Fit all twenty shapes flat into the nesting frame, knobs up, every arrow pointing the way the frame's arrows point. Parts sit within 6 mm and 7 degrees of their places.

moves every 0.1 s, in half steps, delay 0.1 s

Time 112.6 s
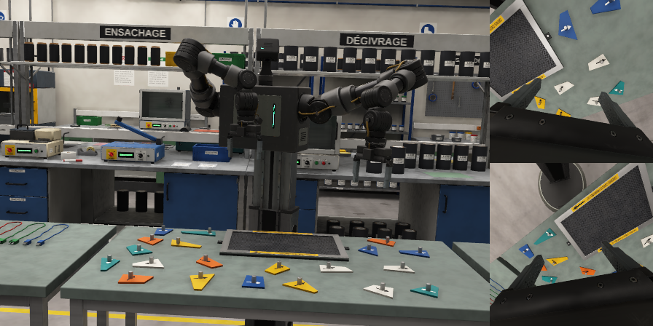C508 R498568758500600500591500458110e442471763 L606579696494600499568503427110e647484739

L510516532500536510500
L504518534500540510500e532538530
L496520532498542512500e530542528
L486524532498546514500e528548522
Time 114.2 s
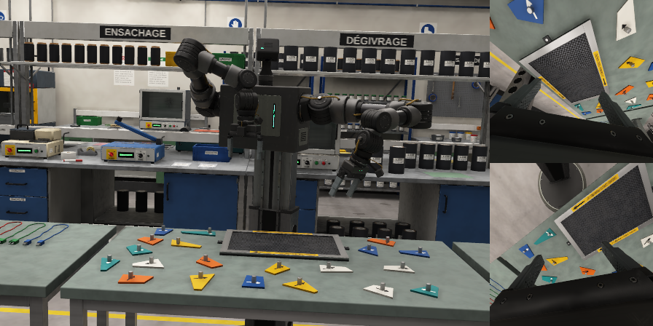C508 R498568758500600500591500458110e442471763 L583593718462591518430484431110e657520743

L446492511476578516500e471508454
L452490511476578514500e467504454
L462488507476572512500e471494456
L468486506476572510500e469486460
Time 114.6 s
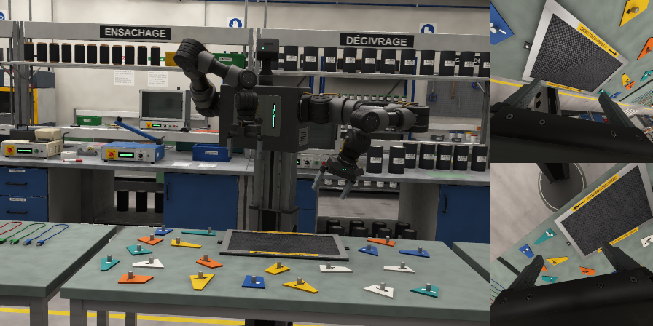C508 R498568758500600500591500458110e442471763 L573592720463590523408467479110e651523734

L476484504476570508500e471478460
L482482504478570506500e469470462
L488480500478568504500e466466466
L492478498478566502500e470462468
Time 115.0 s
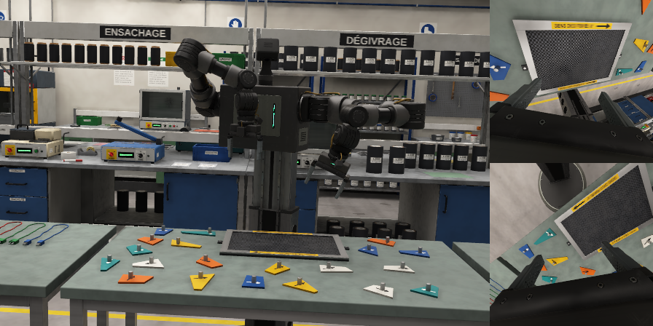C508 R498568758500600500591500458110e442471763 L567589721470592525412463530110e645519726

L498478496480562500500e472458472
L506480492482560498500e474454478
L510478490482556496500e474452482
L514476490484554496500e478452488
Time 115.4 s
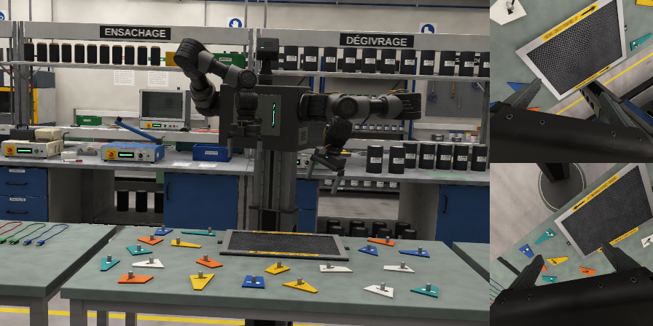C508 R498568758500600500591500458110e442471763 L567585720480595523436470570110e639510720

L516474490486550494500e480452490
L518476490486546494500e480450496
L520476488488542492500e482450498
L522476488488540492500e484452502
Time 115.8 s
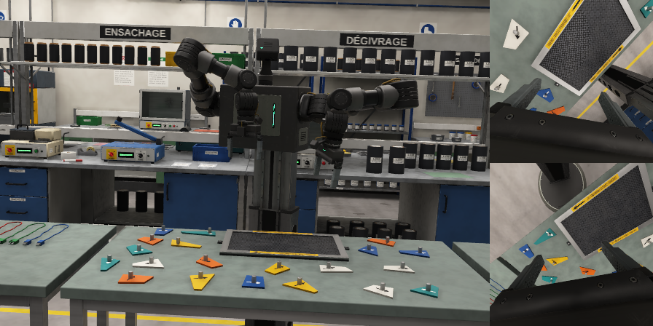C508 R498568758500600500591500458110e442471763 L570580718491598518464480591110e635501719

L522476490490534492500e486456504
L522476490492532492500e488458506
L522478490494528492500e488464506
L520480490494524492500e492464508
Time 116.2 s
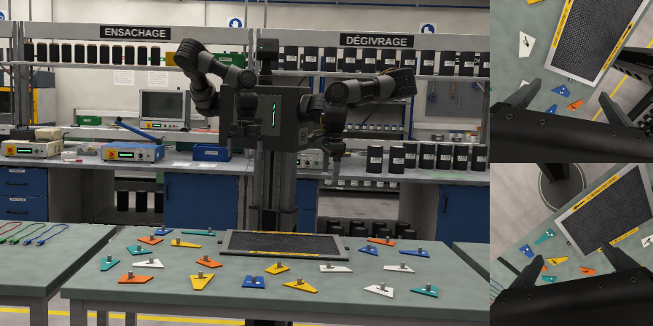C508 R498568758500600500591500458110e442471763 L575575716500599512488489599110e632491720

L518482492494520492500e492470506
L516484494494518494500e494474508
L514486496496516494500e496478506
L512488496498512496500e494484506
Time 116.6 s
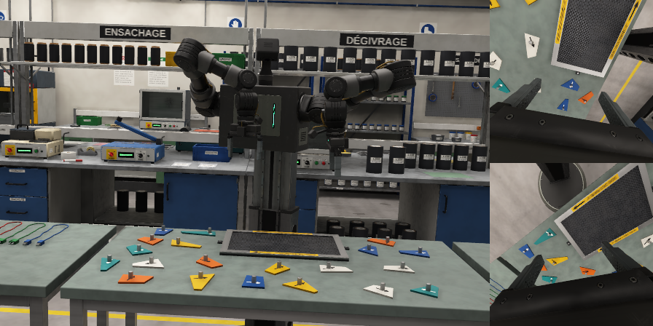C508 R498568758500600500591500458110e442471763 L579572714507600507503493600110e631485721

L508492498498508496500e496488504
L506494498e498492504
L502496498500502498500
hold
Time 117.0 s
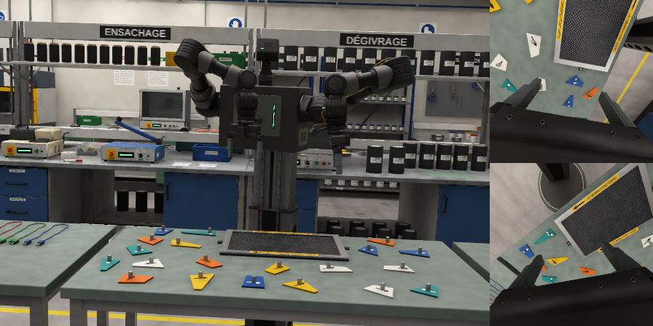C508 R498568758500600500591500458110e442471763 L581570713510599505509494599110e630483722

hold
R494504498500510500460 L498504496500500500460
R488510494500522502460 L496510488500502502460
R478520486502540504460 L490518478500502502460
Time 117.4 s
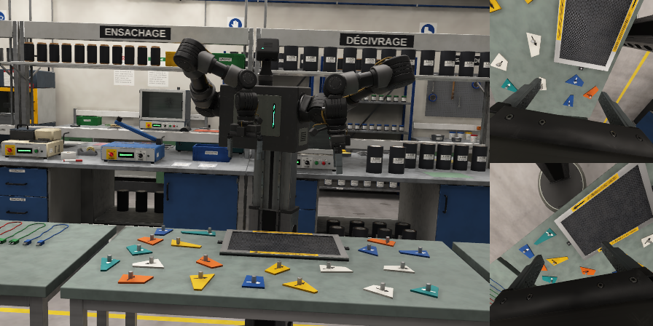C508 R497568758500600500590500456110e442471763 L581570713510599505509494599107e630482722

R470526480502554506460 L486524468498502502460
R462532475500568506460 L485530462498502500460
R458536473498574506460 L481532458500502500464
R456538475498578508460 L479532458500502502500
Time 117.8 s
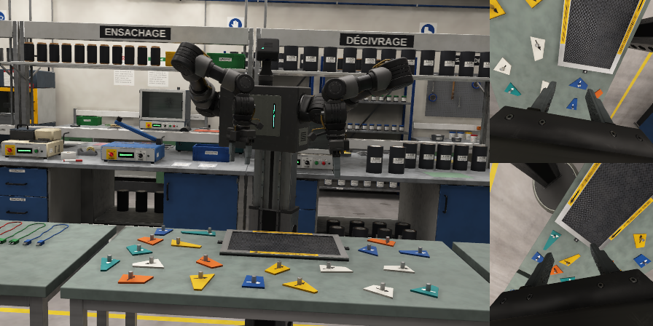C508 R492573754497600501569503428070e439476761 L578575707509599505511494599050e627485718

R456536475498578508472 L479532458
R456534477498576508500 L479534458498502502500
R456536479496576510500 L479534460498502502500e466510476
R452538479496578510500 L477534460498502502500
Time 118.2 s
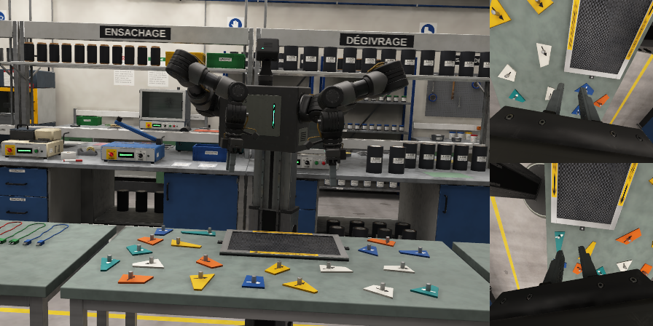C508 R483580749493600503522505403028e435483759 L574581699509600505512494599028e621488713

R452536481494578510500 L477534460498502502500e474522478
R450536483494576510500e478528496 L475534462498502502500e476536476
R450536485492576510500e480526498 L473534464
R450536489492576512500e482514500 L475534464498502502500
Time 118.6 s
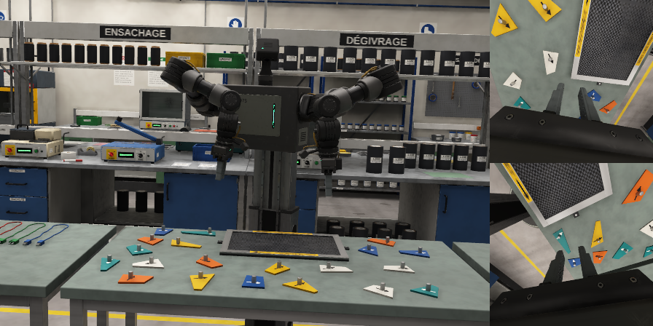C508 R474588745488599505468501405028e431489758 L569589690507600504514495599028e615492708

R448536491490576512500e490512500 L472536466
R448534493490576512500e484516500 L472536466498504502500e470530480
R448536497488576512500e476528500 L470536468e472540480
R446538501488578512500e474536500 L470538470500502502500
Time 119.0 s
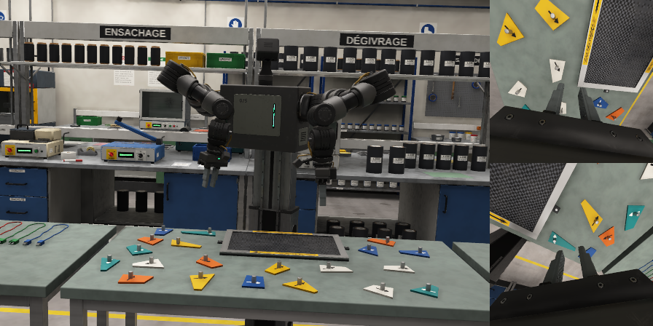C508 R463595743484598507425492434028e428493757 L564596683507600503515496599028e607497704

R448536503488576512500 L466538472500502502500
R446536507488576512500 L466540474498502502500
R446536511486574514500 L466538476498502502500
R448536513484574514500 L466538476498504502500
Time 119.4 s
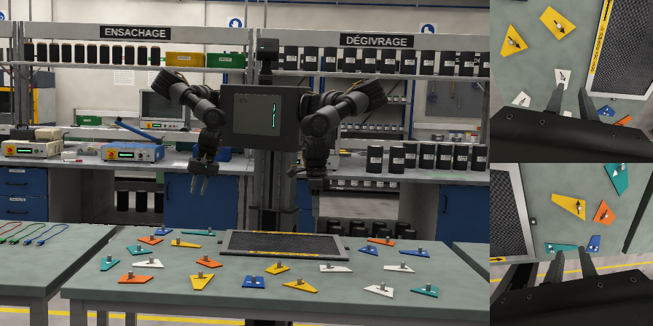C508 R453603744479597509403481484028e421500758 L557604677506600503517496598028e600504700

R450536517484576514500 L464540477498504504500
R450536521484576514500e476528508 L464542479
R448536525484576516500e484512506 L464542481498502502500
R450536527482574516500e486516506 L464540485498502502500
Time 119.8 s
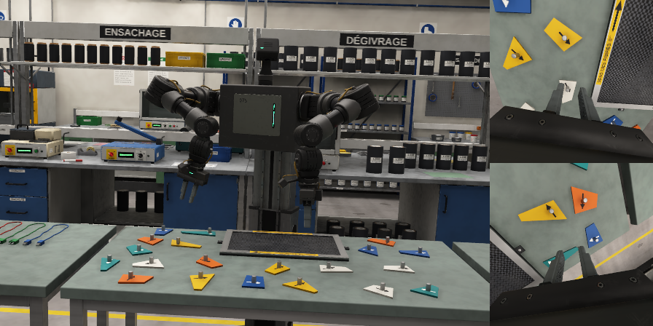C508 R442610747475596511411473536028e415507759 L550612673504600502519497598028e592510697

R452536531480572516500e474522510 L464542487498504502500
R453536535480574516500 L464542489
R455534537480574516500 L462542491498502502500
R455538541478572516500 L462542493498502504500
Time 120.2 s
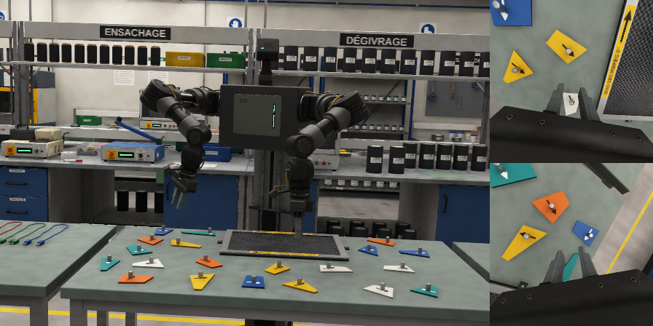C508 R432618754470595512444473579028e411512761 L543621670503600501521498598028e584516696

R457538543478574518500 L464544493
R459536543478572518500 L464544495498504502500
R463534543476570516500 L464542497
R467532544478564516500e478532516 L468528500500504502500
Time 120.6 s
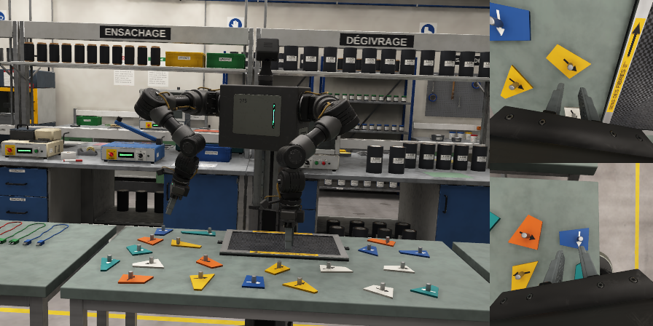C508 R424625762466593514494483598028e405520765 L535630669501600501523499597028e576523695

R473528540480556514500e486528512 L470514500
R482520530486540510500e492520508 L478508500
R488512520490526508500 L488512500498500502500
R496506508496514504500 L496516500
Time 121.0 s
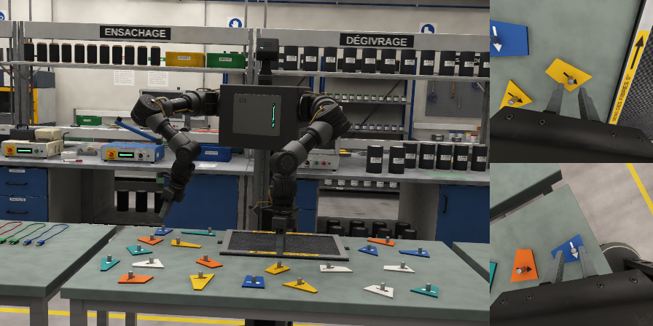C508 R418631770463592515532498595028e401526767 L529634669501600501524499597028e570527696

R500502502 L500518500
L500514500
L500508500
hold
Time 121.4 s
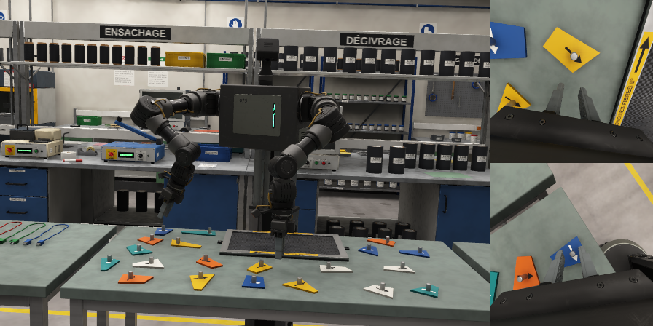C508 R417632771462591516538500592028e401527768 L529637669500600500524500597028e569529696

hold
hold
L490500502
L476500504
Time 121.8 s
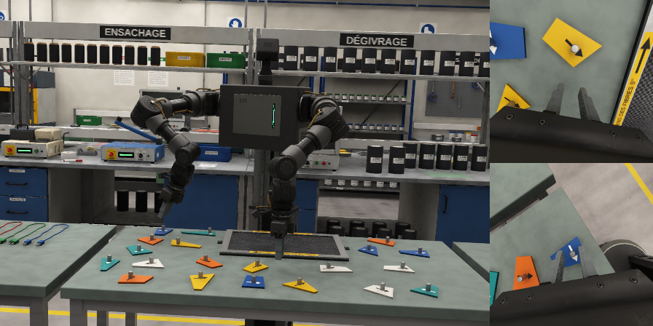C508 R417632771462591516538500592028e401527768 L529638669500600500524500597028e569529696

L456500505
L444498505
L438498507
L442500505
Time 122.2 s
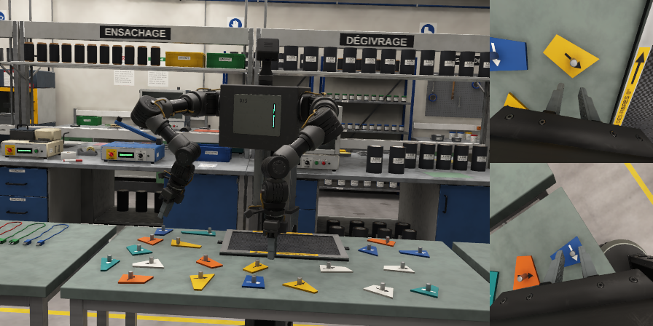C508 R417632771462591516538500592028e401527768 L521637669500600500524500597028e562530697

L456500505
L472500504
L486500502
hold
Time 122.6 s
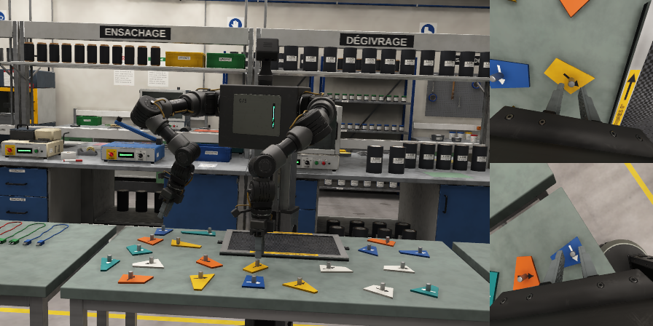C508 R417632771463591516538500592028e401527768 L512637670500600500524500597028e554532698

hold
hold
L498518500
L496534500
L496540500
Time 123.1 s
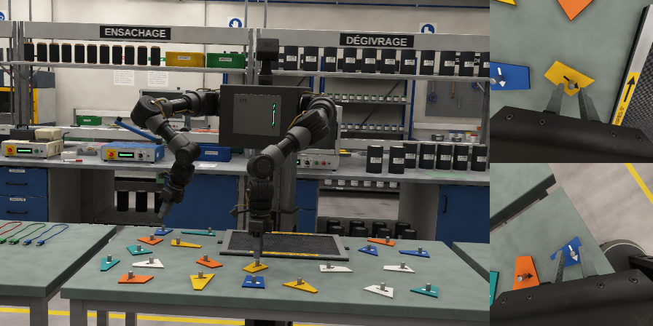C508 R417632771462591516538500592028e401527768 L511638670500600500524500597028e553533699

L498530500
L500518500500500500500
hold
hold
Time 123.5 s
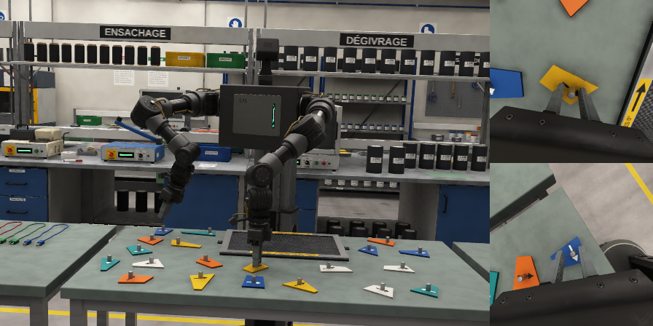C508 R417632771463591516538500592028e401527768 L511645670500600500524500597028e550538700

L500498500500500500472
hold
hold
hold
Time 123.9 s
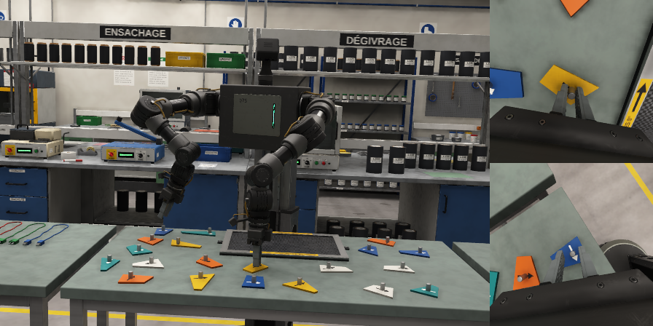C508 R417632771462591516538500592028e401527768 L511645670500600500524500597013e550538701

L500494500
L500468500
L500438500
L500428500
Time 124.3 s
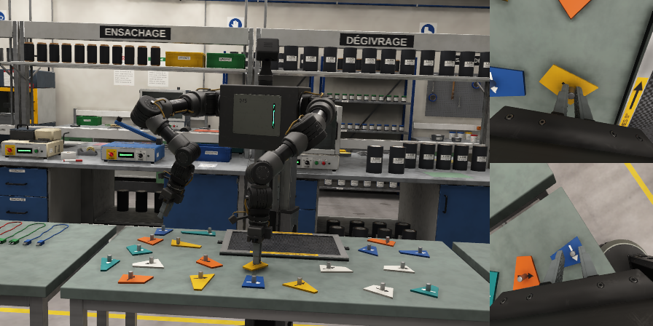C508 R417632771463591516538500592028e401527768 L510641670500600500524500597012e551536700

L500442502
L500466502
hold
hold
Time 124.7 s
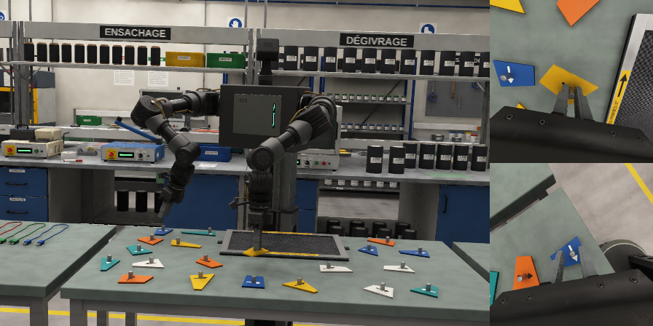C508 R417632771462591516538500592028e401527768 L511631670500600500524500597012e554528698

hold
B500500503
B501500511
L502500500 B503500524
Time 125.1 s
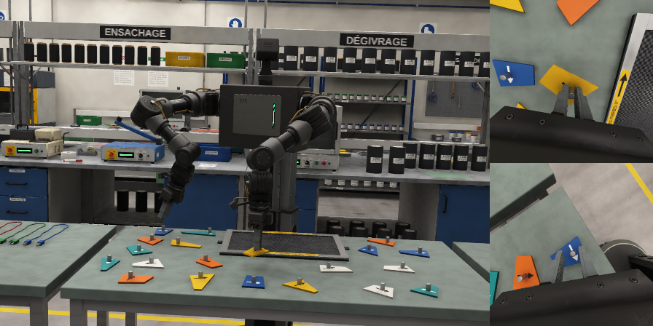C508 R418632770462591515538500593028e401527768 L511631670500600500524500597012e554528698

L504500498 B505500537
R504498496 L506502496 B506500548
R504498496500498500500 B507500558
L504500500 B508500567
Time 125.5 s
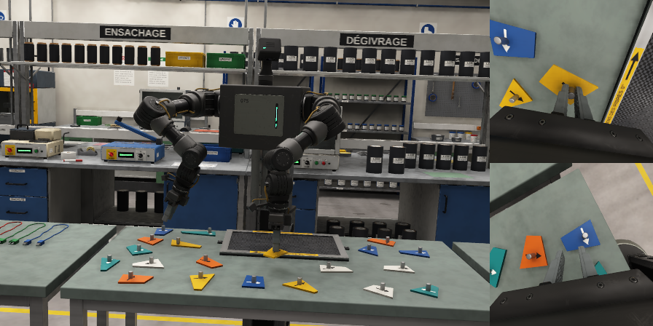C508 R425632757461591511527500596028e407527755 L529631668500600500513500599012e567528700

R502500500 B509501573
B509501577
L502500501 B509501579
B509501580
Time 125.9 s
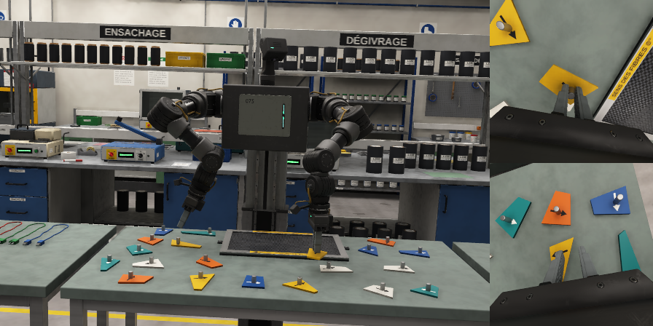C508 R442632734460591502505500600028e425527729 L563631670500600500491500600012e592528708

B510501578
B509501573
B508501567
L497498501 B507501559
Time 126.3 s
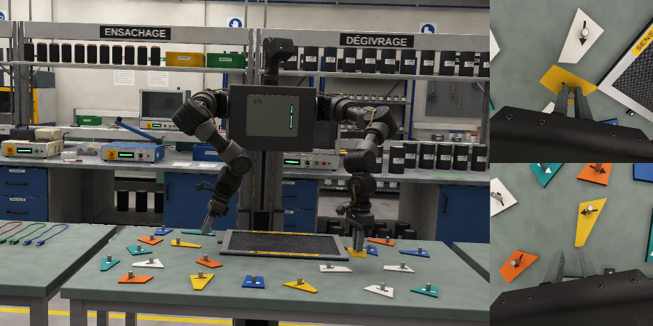C508 R466632715460591493483500598028e450527706 L598632679500600500469500595012e618528724

B506500549
B504500538
R497500500 L496498499 B503500526
R496500502 B502500514
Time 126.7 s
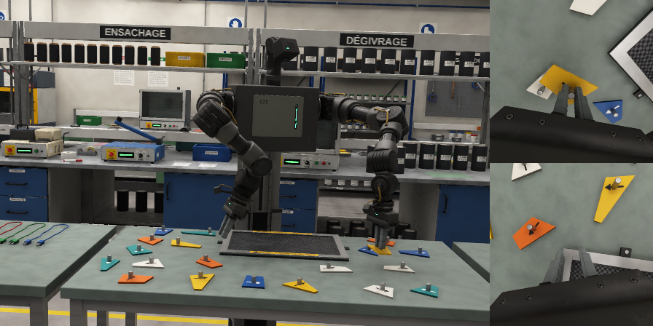C508 R481632706461591488469500595028e469527694 L617632689500600500457500590012e632528737

R494500500 L494498498
R494500500500502500500
hold
hold
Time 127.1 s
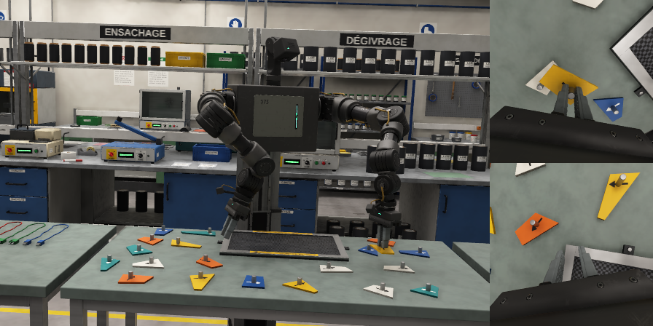C508 R482632705461591487469500595028e472527692 L618631689500600500455500590012e634528739

hold
R489500512497508497500 L494500513500492500500
R473502527495520493500 L482502527500482500500
R449504549495536488500 L465504549500468500500
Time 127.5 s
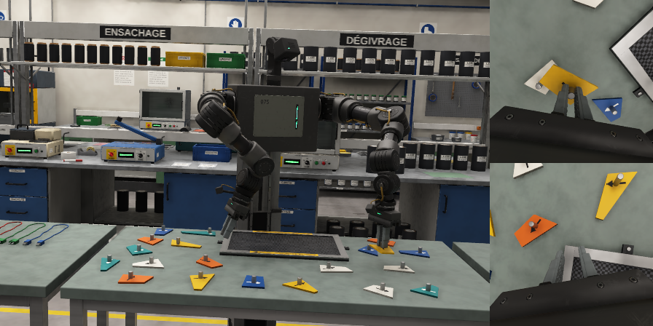C508 R481632707462592488472501596028e471527692 L618632691500600500452500588012e634528739

R435504565493548483500 L452502567500456500500
R419504580492558482500 L443500583500446500500
R412502588492564482500e390514515 L440498589500440500500
R411502589493568483500 L439500593502438501500
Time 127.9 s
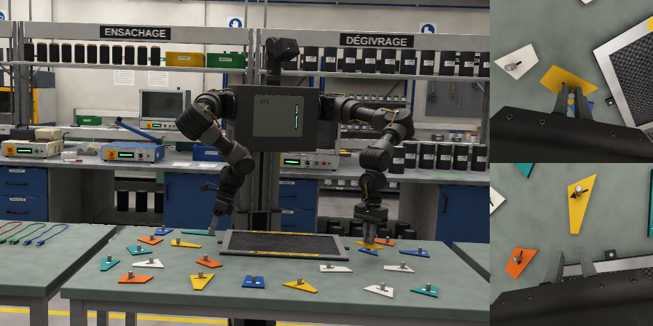C508 R467633720469595495507508599028e455530693 L608632705500600500427500569012e641529743

R412500591496570486500 L438500595502438501500
R412502591498570487500e340530561 L439500593500438500500
R409502591499570489500e319528588 L436500593501436498500
R407502591501570490500e304520620 L435500595503436500500
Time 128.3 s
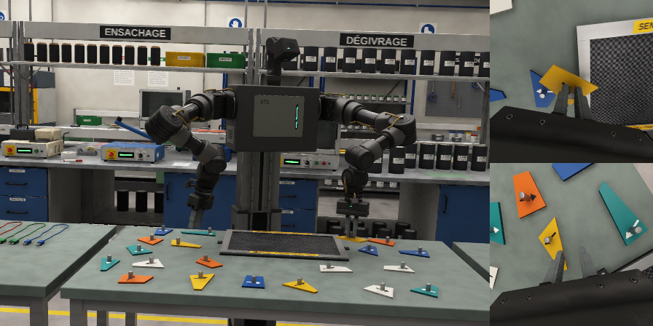C508 R450633738479598504554508584028e428534700 L596632724500600499405500532012e645534747

R408500592501570490500e308504654 L435498595502436501500e472512483
R411500592504570493500e323486680 L438498595500438500500e463502473
R411498589505570494500e350460688 L439498593500438500500e447504469
R417498579505564497500 L446502586502442501500e441504467
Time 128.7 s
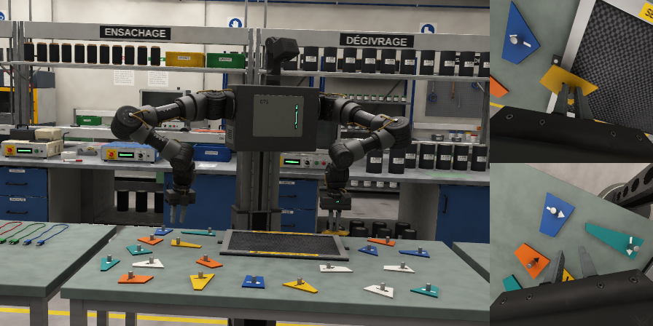C508 R432633757489598514587502548028e390536729 L583632743500600500401500489012e640537744

R431498567504554498500 L453502571502450501500e440502468
R451504550506540500500 L468510552501464498500e450516478
R469510532504526498500 L479520532501476498500e465528491
R484516515 L491530516e485534502
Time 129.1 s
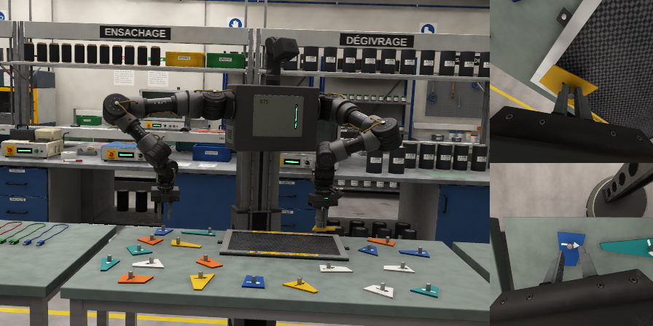C508 R419634770496598520599500516028e374525757 L575633756500600500409500459012e629539738

R493516505 L497532503e498526506
R502514501502500501500 L502524501
R502508501 L500514500500498500500
R500504500 L500506500
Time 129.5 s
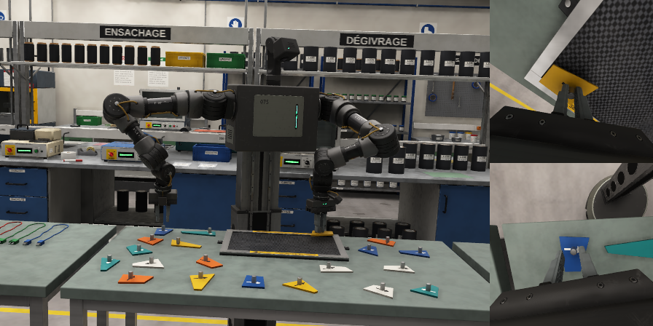C508 R418637771497598521599500513028e374525758 L574638757500600500410500456012e627544739

hold
hold
hold
R503512500 L500504497
R504524498498500499500 L498510493499498502500
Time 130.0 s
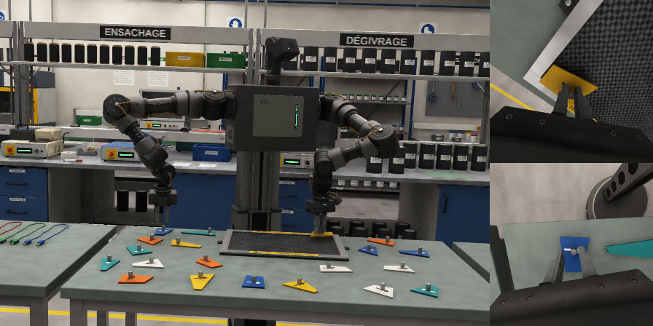C508 R418637771497598521599500513028e374525758 L574639757500600500410500455012e627545739

R503530497 L498514493
R501526498 L500516497
R503522500 L502512504
R500518500500500500472 L505510507500500500516
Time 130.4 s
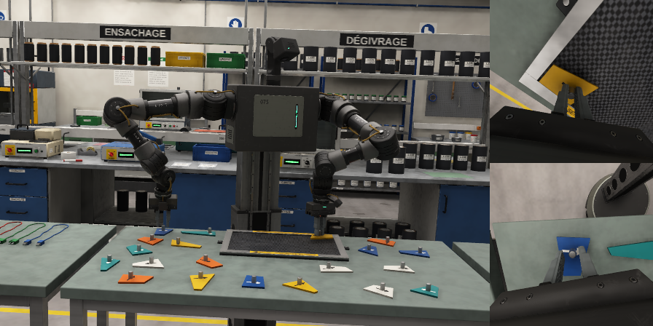C508 R418642770498598520599500513028e375528754 L574642756500600500411500455012e627547740

hold
R500502500
hold
hold
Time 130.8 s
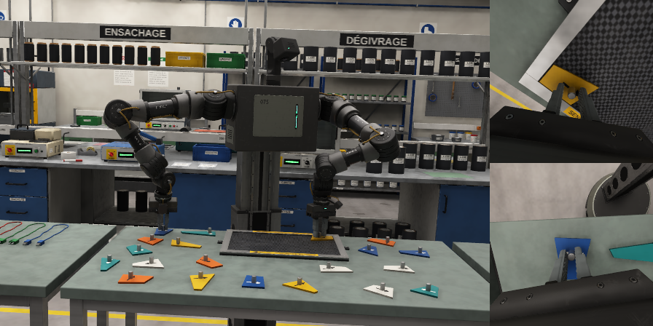C508 R418644770498598521599500513013e376530752 L574643757500600500411500455028e628548741

L502500501
R500494500 L502494501
R500468500 L502468501
R501440498 L501442498
R508434491500490500500 L506448500501494498500
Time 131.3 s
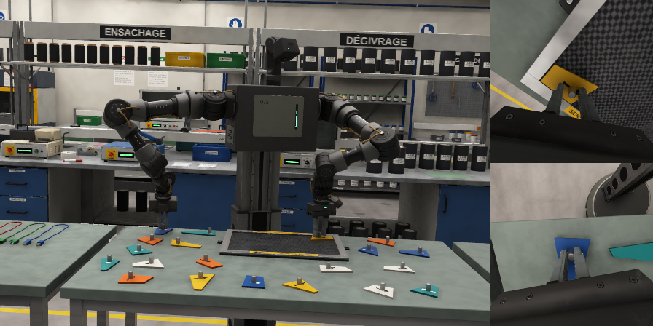C508 R418642770498598520599500513012e375528754 L575641757500600500411500455028e628547740

R514448481500478500500 L514472502504484498500
R527468460500462500500 L526492501506472500500
R539488441502448501500 L538498496507462498500
R553498424500436503500e555560389 L546500496508452497500
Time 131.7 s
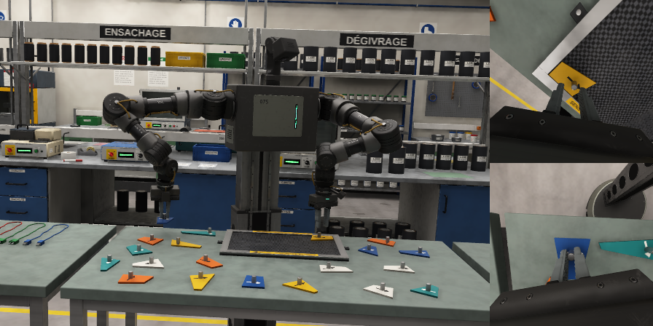C508 R421632767495598519596499526012e375525756 L577633757500600502416501446028e631540740

R561500418499428502500e573560381 L551500497508448497500
R570502418500426500500e591550375 L551500500508446497500
R577500416500426500500e609528367 L551500502508446494500
R585500415500426500500e632502363 L551500502508446494500
